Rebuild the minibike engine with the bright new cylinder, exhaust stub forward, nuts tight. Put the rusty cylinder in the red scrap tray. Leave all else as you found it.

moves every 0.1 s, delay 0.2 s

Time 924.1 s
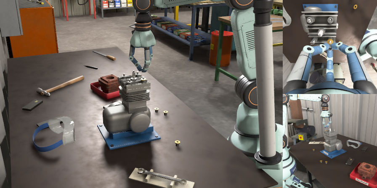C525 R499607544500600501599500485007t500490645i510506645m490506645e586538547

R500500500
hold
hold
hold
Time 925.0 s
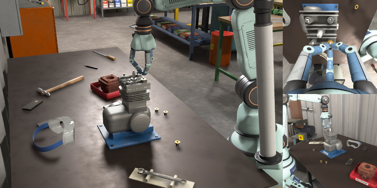C525 R499609544499600501599501485007t500490645i510506645m490506645e586538547

R500504500
R500504500
R500504500
hold
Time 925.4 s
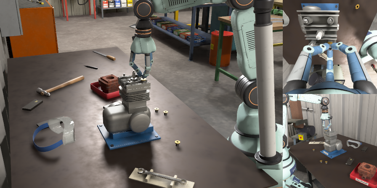C525 R499612544499600501599501485007t500490645i510506645m490506645e586538547

Rm523487483
hold
hold
R500501500500523500500
R500501501500547500500
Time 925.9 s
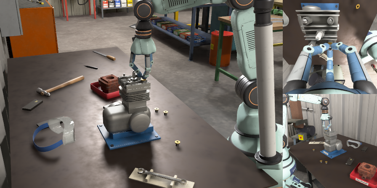C525 R499613544499600501599501485007t500490645i510506645m490506645e586538547

R500501501500556500500
R500501501500556500500
R500501501500556500500
R501501500500555500500
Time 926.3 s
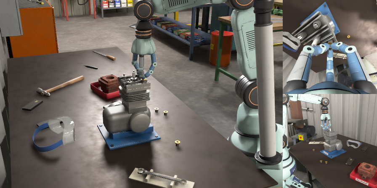C525 R500613544499600501561501421007t500490645i510506645m490506645e586538547

R501501500500556500500
R500501500500556500500
R500501500500556500500
R501501500500555500500
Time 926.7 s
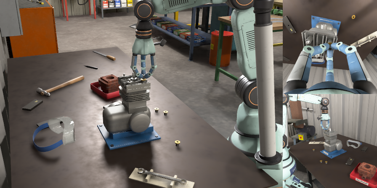C525 R500613544499600501492501400007t500490645i510506645m490506645e586538547

R500501500500556500500
R500501500500557500500
R500501499500556500500
R500501499500555500500
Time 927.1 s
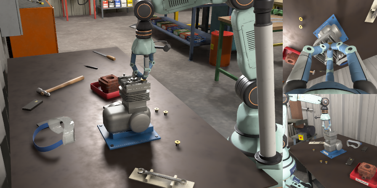C525 R500613544500600501414500449007t500490645i510506645m490506645e586538547

R500501499500557501500
R500501499500557501500
R500501500499556500500
R499501500499555500500
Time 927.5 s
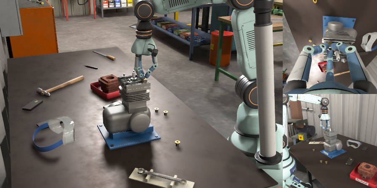C525 R500613544499600501405499530007t500490645i510506645m490506645e586538547

R499501499500556500500
R499501499500556500500
R499501500500556500500
R499501500500555500500
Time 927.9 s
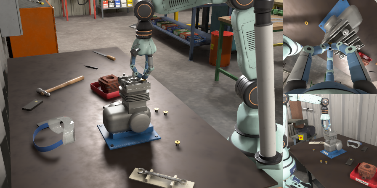C525 R500613544499600501449499586007t500490645i510506645m490506645e586538547

R499501500500556500500
R499501500500556500500
R499501500500556500500
R499501501500555500500
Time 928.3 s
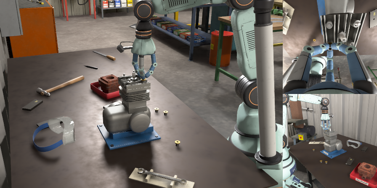C525 R500613544499600501531500595007t500490645i510506645m490506645e586538547

R499501501500556500500
R499501501500552500500t500513492i482490488m518489488
R500501501500533500500t500505498i493496497m506496497
R500501500t500499500i501500500m499500500
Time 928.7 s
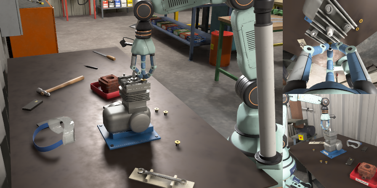C525 R499613544499600500594500533007t500490645i510506645m490506645e586538547

Rt500497500i503502500m498502500
Rt500495500i504502500m496503500
Rt500492500i506503500m494503500
Rt500493501i505503501m494503501
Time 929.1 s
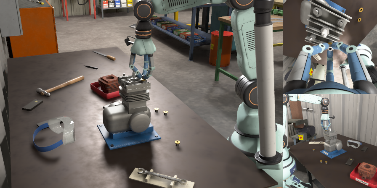C525 R499613544499600501597500523013t500486645i513507645m487508645e586538547

Rm497501501
hold
hold
R500498500500476500500
R501495500500451500500
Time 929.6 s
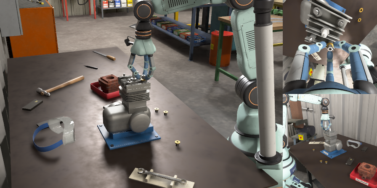C525 R499613544499600501597500523025t500480646i517510646m482510646e586538547

R501495500500441500500
R500497500500441500500
R500499500500442500500
R500500500500442500500
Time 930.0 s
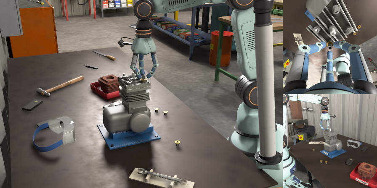C525 R500612544500600501568500573025t500480646i517510646m482510646e586538547

R500499500500441500500
R500499500500440500500
R499501500500442500500
R500501500500441500500
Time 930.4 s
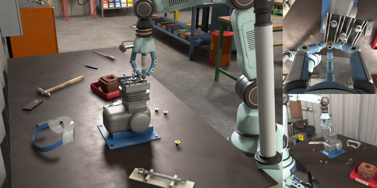C525 R500611544499600501476499597024t500480646i516511646m482510646e586538547

R500500500500440500500
R500499500500440500500
R500500500500441500500
R500500500500442500500
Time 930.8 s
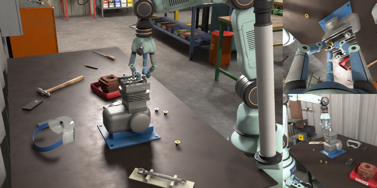C525 R500611544499600501415499553025t500480646i517510646m482510646e586538547

R500500500500442500500
R500500500501441500500
R500500500501440500500
R500500500500441500500
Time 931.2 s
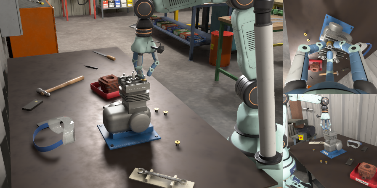C525 R500611544499600500410499457025t500480646i517510646m482510646e586538547

R500500500500441499500
R500500500500442499500
R500501500500441500500
R500502500500442500500
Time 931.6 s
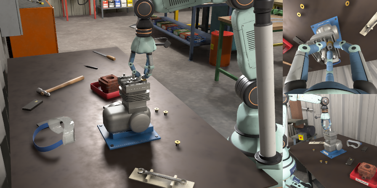C525 R500611544499600501465500406024t500480646i517510646m483510646e586538547

R500503500500440500500
R500505500500445500500t500504500i497498500m504498500
R500504500500466500500
Rt500505500i496498500
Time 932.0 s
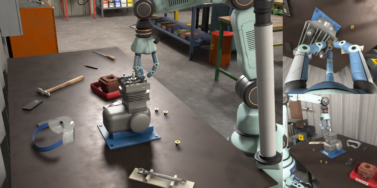C525 R500612544500600500551501414024t500480646i517510646m483510646e586538547

Rt500505500i496498500m504498500
R500500500500500501500t500504500i496498500m504498500
Rt500501500i499499500m501500500
Rt500507497i492495496m509495496
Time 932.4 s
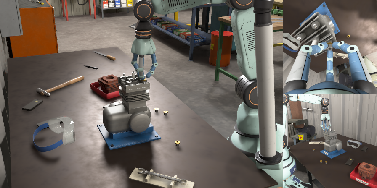C525 R500613544500600501575500433015t500485646i514508646m487508646e586538547

Rt500513493i484491490m516491490
hold
Rt500513493i484490489m517490489
R500499500
Ri484490489
Rt500513493i483490489m518490488
R500499500500504500500t500514492
R500499500500525500500i482489488m519490487
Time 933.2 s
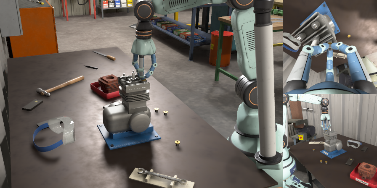C525 R500613544499600501575501433008t500488645i510506645m490506646e586538547

R500499500500547500500t500515492m519489487
R500499500500557500500t500516491i479489486m520488485
R500499500500558500500t500518489i477488483m522486483
R500499500500559500500i476488483
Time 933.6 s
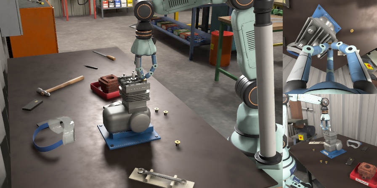C525 R500613544499600501546501411007t500489645i511506645m491506645e586538547

R500499500500559500500
R500499500499559500500
R500499500499559500500
R500499500500560500500
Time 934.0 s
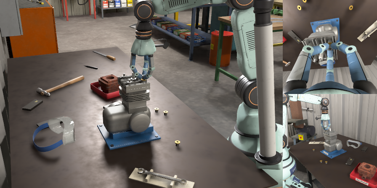C525 R500613544499600501461501408007t500489645i511506645m491506645e586538547

R500499500500558500500
R500499500500559500500
R500499500500560500500
R500499500500559500500
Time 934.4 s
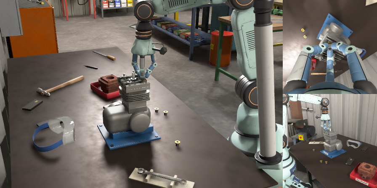C525 R500613544499600501402499483007t500489645i510506645m491506645e586538547

R500499500500559500500
R500499500500559500500
R500499500500559501500
R499499500500559501500
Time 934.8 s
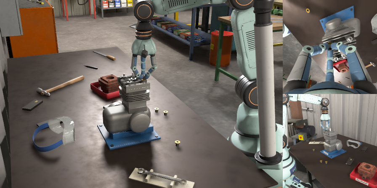C525 R500613544500600501425499566007t500489645i510506645m491506645e586538547

R499499500500559500500
R500499500500559500500
R500499500500559500500i476489483m522485483
R500499500500559500500
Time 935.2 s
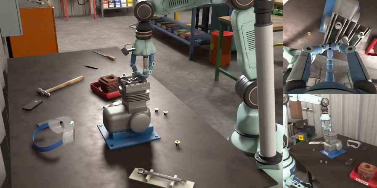C525 R500613544500600501503499600007t500489645i510506645m490506645e586538547

R500499500500559500500
R500499500500560501500
R500499500500555500500t500514492i482491488m517489488
R500498500500534500500t500505498i494497497m506496497
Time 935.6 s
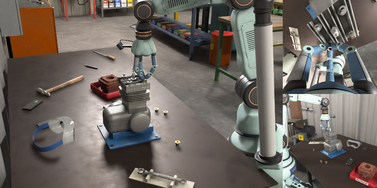C525 R500613544500600501572500569007t500489645i510506645m490506645e586538547

R500499500500513500500t500499500i501500500m499500500
R500499500t500497500i503501500m498501500
Rt500495500i504502500m496502500
Rt500493500i505503500m494503500
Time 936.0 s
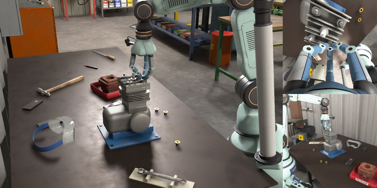C525 R500613544499600500597501523010t500487646i512507646m489507646e586538547

hold
Ri503502501
Rt500499501
hold
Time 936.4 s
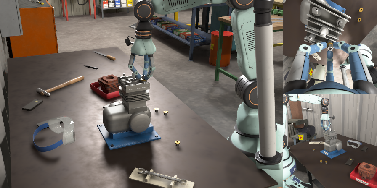C525 R500613544499600500597501523022t500480646i516509646m484509646e586538547

hold
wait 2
R500497500500475500500
R500495500500451500500
R500496500500442500500
